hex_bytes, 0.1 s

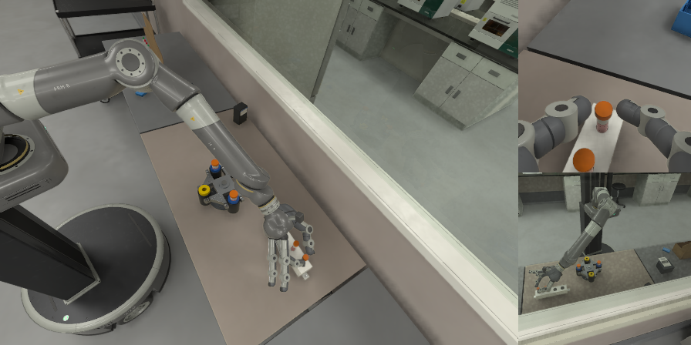R 211 690 226, 63 54 -56, -66 0 -75, 24, tips 0 -25 176, 30 122 160, 0 22 178, -30 121 160. Camera 788, 9 79 60, 99 -11 0

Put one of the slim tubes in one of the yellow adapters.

7EE7FC80A800800800E3D8008117FE8008008008007EF7FA800800800
